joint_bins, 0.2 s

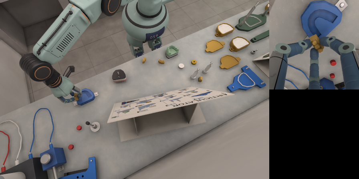R joints 63 62 38 11 77 -77, 311 -611 71, 5 4 -100, 98 19 5, 15, tips 0 -13 146, 18 10 148, -10 7 147. Torso joints 259. Base. Camera 678 -425 706, -38 14 -91, 43 90 -5

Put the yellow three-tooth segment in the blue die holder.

128 128 128 128 128 128 1 128 128 128 128 128 128 128 128 128 128 128 128 128
